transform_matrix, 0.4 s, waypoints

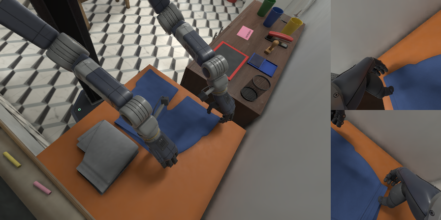R 622 47 49, 0 0 -100, 96 26 0, 46, tips 15 16 125, 21 77 125, 4 77 125, -12 78 122, -28 80 109. L 632 330 48, 0 0 -100, -96 -27 0, 47, tips 15 -16 124, 21 -78 126, 4 -78 125, -12 -78 122, -27 -80 110. Camera 685 -80 625, -31 36 -88, 60 79 12
right matrix: -0.262 0.965 -0.002 0.622 0.965 0.262 0.000 0.047 0.001 -0.001 -1.000 0.049; gripper: 0.046; thumb: 0.015 0.016 0.125; index: 0.021 0.077 0.125; middle: 0.004 0.077 0.125; ring: -0.012 0.078 0.122; little: -0.028 0.080 0.109
left matrix: 0.267 -0.964 -0.001 0.632 -0.964 -0.267 -0.002 0.330 0.002 0.002 -1.000 0.048; gripper: 0.047; thumb: 0.015 -0.016 0.124; index: 0.021 -0.078 0.126; middle: 0.004 -0.078 0.125; ring: -0.012 -0.078 0.122; little: -0.027 -0.080 0.110

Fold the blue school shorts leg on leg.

right matrix: -0.262 0.965 -0.001 0.623 0.965 0.262 0.000 0.049 0.000 -0.001 -1.000 0.018
left matrix: 0.268 -0.964 -0.001 0.633 -0.964 -0.268 -0.002 0.331 0.002 0.002 -1.000 0.017; thumb: 0.015 -0.016 0.125; ring: -0.012 -0.079 0.122
